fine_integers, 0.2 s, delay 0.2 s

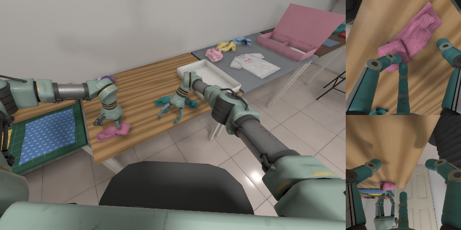R 554 57 837, -34 46 -82, -94 -18 29, 89, tips 0 -53 147, 46 26 146, -46 26 147. L 474 327 851, -3 16 -99, -15 98 16, 48, tips 0 73 146, 10 -6 147, -10 -6 147. Base. Head 3 52. Camera 102 6 1425, 62 3 -79, 5 -100 0
55369,5742,83651,-21481,19319,8933,8948,0,-5284,14676,4555,2638,14639,-4572,2631,14682,47403,32727,85107,2341,-31066,-2558,4767,0,7260,14638,1010,-574,14668,-973,-573,14655,0,0,0,489,9002

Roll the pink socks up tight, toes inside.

55372,5747,83650,-21473,19305,8930,9000,0,-5308,14677,4564,2695,14624,-4582,2688,14668,47968,29327,85905,2266,-30231,-6719,4743,0,7230,14642,1024,-573,14665,-966,-557,14650,-28,14,3,483,9000
